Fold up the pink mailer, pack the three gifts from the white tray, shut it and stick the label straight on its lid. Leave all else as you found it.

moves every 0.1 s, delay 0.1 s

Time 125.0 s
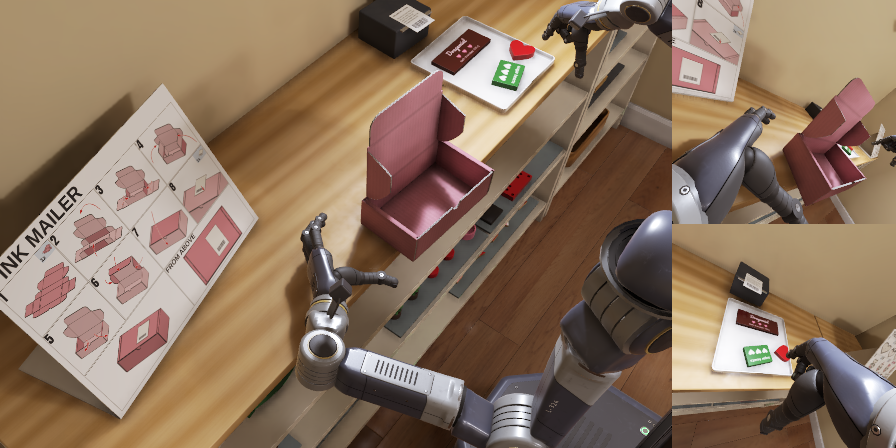C552 R608726532497600506461494592070t515488623i515603625m506543578r490541566l479539560e686716489 L507743426569525568569505428096t515537606i522371607m504370608r487369605l469375583e561746346

R485506514499495500500t500511502i500490501 L511503510501500499500
R470512527499490499500t500508501i500496500m500500499 L520506519502500498500
R463515534499488498500t500505500i500499499e477489522 L521505521
R463515535499487499500t500503499i500498499e475486522 L519503520501499499500
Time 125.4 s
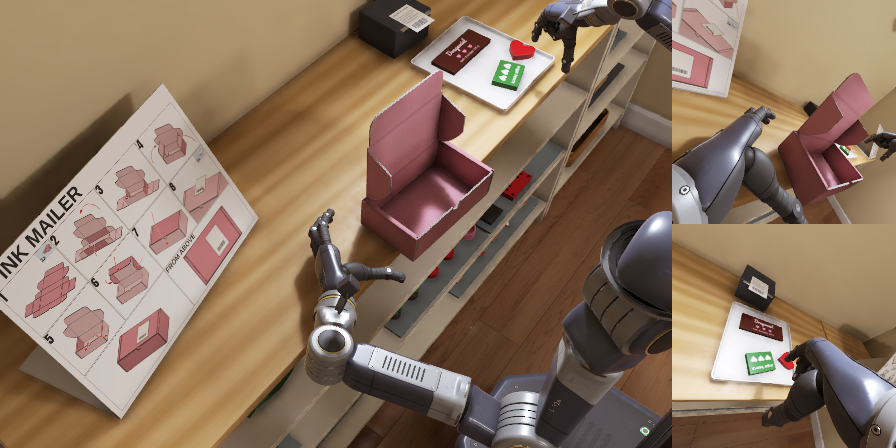C552 R599729540498600504451496587057t515497625i515595626m506543575r490541566l479539560e679713496 L513744432569523569569505428096t515537606i522371607m504370608r487369605l469375583e566747349

R463514534499487499500t499500500i500499500 L518501517
R463514534499488499500t500506501i500494501m500500499r500500499l500500499 L518500515
R463514534499488500500t500503500i500499500m500501500r500499500l500499500 L517500515
R462514534499487500500t500502500m500501500l500500501 L515501515
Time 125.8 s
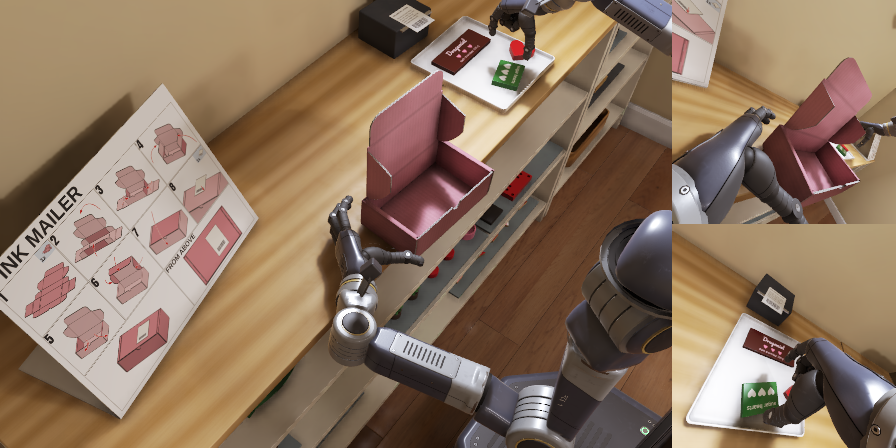C552 R583736555500600500436500577052t515501625i515592626m506543574r490540565l479539559e665708504 L521745440569522569570505429096t515537606i522371607m504370608r487369605l469375583e572749351

R462514534499487499500m500500501r500500501e457483515 L509500509
R465513532499489499500e455481512
R479507519500493500500
R493501505l500500499
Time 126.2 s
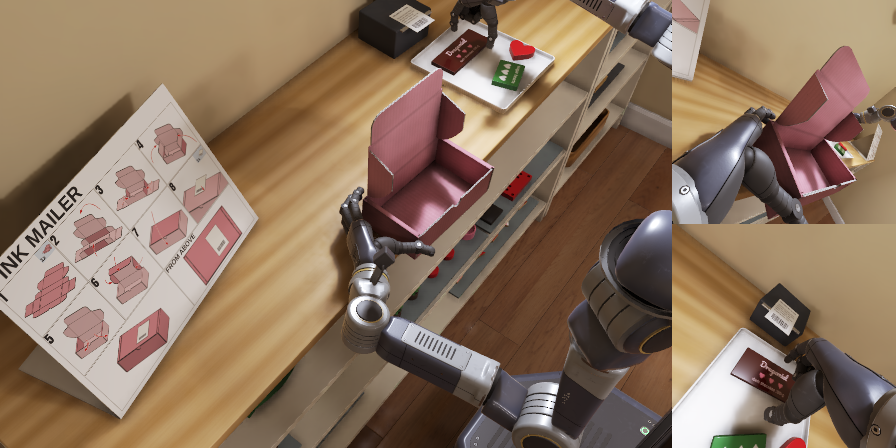C552 R567743569502600497424504564052t515501625i515592625m506544575r490540566l479539560e649701509 L524745444569522569570505429096t515537606i522371607m504370608r487369605l469375583e573749352

Rm500500499
Lt500496504i500504504m500504504r500505504l501504505
Lt500495506i500505505m500505505r500506505
L500500499m500505505r500506505l501505505
